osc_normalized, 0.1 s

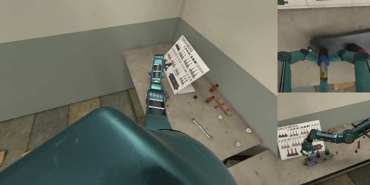R 558 386 66, 1 0 -100, -88 -47 -1, 30, tips 0 -25 136, 19 11 137, -20 12 136. Base. Camera 74 53 709, 34 40 -85, 76 -65 0

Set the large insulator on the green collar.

[0.000, 0.000, 0.000, 0.000, 0.000, 0.000, 0.50, 0.000, 0.000, 0.000, 0.000, 0.000, 0.000, 0.000, 0.000, 0.000, 0.000, 0.000, 0.000]
